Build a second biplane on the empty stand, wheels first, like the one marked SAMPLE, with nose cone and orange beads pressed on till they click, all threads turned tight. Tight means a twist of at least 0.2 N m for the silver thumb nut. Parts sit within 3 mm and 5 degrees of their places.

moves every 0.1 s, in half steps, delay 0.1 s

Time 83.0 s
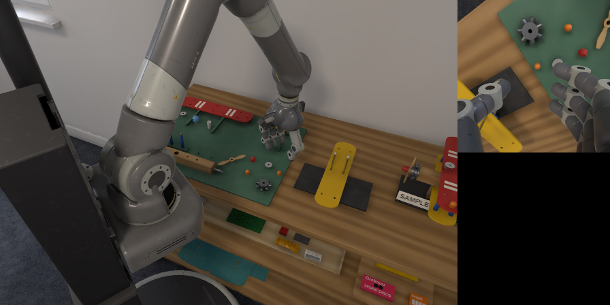C542 R539681458500600501451499587056t500456676i530534678m500535678r470535678e491538414

R445508511500518502500t500503500i500497500m500497500r500497500
R445510511500520500500t500505500i500499500m500499500r500499500
R447510511502520500500t500505499i500499500m500498500r500499500e469494515
R447508511502520500500t500503500i500501500m500501500r500501500e471494513
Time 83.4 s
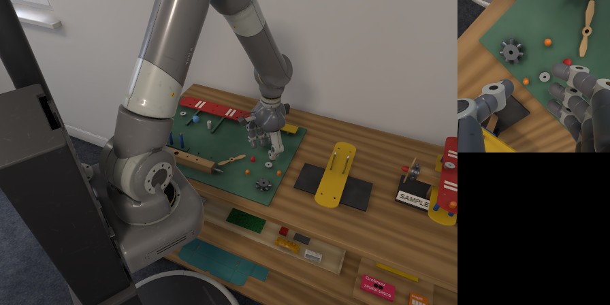C542 R527683461500600501465499594049t500460676i530532678m500532678r470533678e486536416

R445508511500520502500t500502500i500499500m500500499r500499500e474494509
R443510509500520502500t500502500i500501500m500501500r500501500
R445510511502520500500m500501500
R445508511502520500500
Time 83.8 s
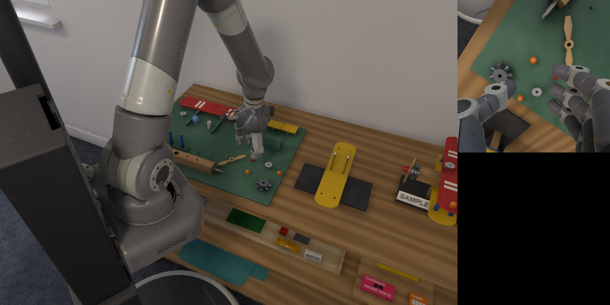C542 R515685463499600502480498598046t500463676i530533678m500533678r470533678e479535418

R447508511502518500500
R447510511502518500500
R445510511502520500500
R445508511500520502500
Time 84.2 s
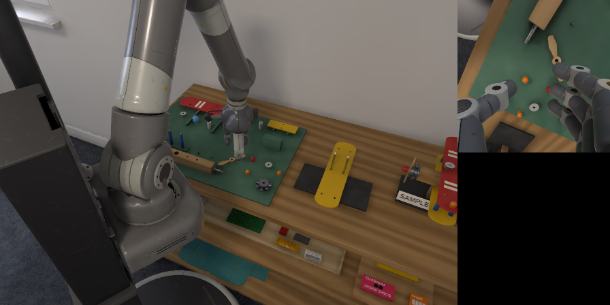C542 R503687466500600503495497600046t500464676i530533678m500533678r470533678e473534420

R445508511500520502500
R445510511502520500500
R445510511502520500500
R445508511502518500500
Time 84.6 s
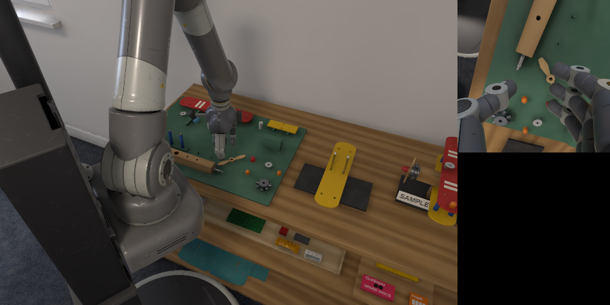C542 R491689469501600504511496599046t500464676i530533678m500533678r470534678e466534423

R447508511502518500500
R445510509500520500500
R445510511500520500500
R445510511502520500500
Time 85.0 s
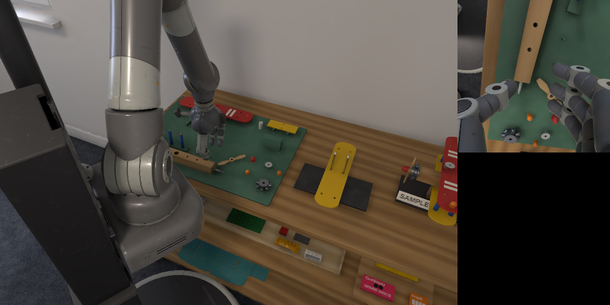C542 R480691471501600505524495597046t500464676i530533678m500533678r470534678e459535425

R447508511502520500500
R453508510502516500500
R460506508502514500500
R472504505500510500500
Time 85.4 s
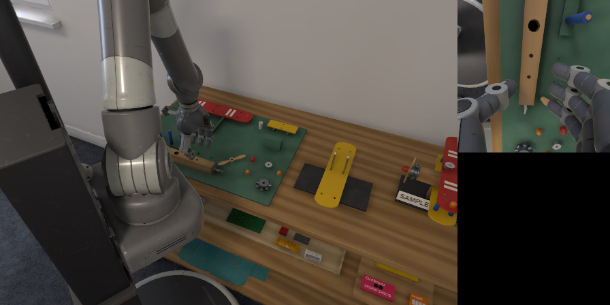C542 R469693474502600505538494592046t500464676i530533678m500533678r470534678e451536428

R482502503500506500500
R490502504
hold
hold
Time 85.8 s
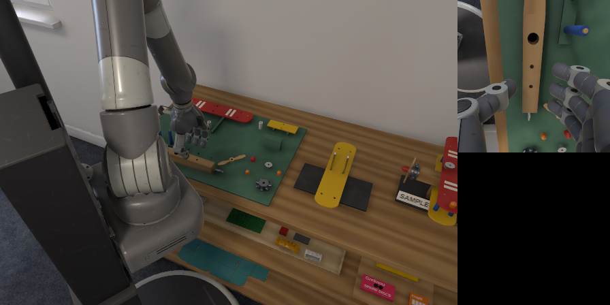C542 R464694475503600505543494590046t500464676i530533678m500533678r470534678e447537428

hold
R500506498
R500514498
R500522500
R502530502
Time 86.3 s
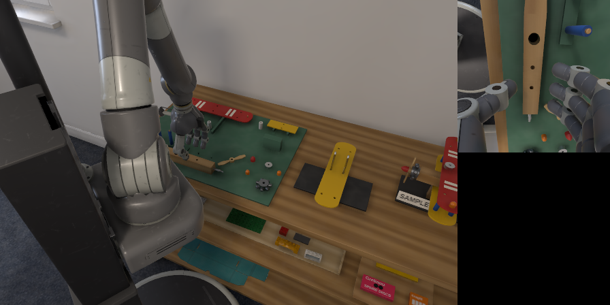C542 R464695474503600505543494590046t500464676i530533678m500533678r470534678e447538430

R502538500
R500542500
R500536498
R500528498
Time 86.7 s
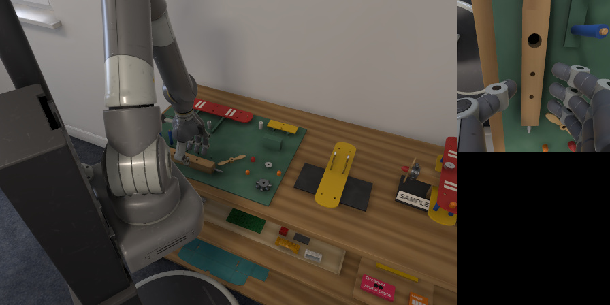C542 R464703475503600505543494590046t500464676i530533678m500533678r470534678e449543437

R500516500
R500508500
R500504500
hold
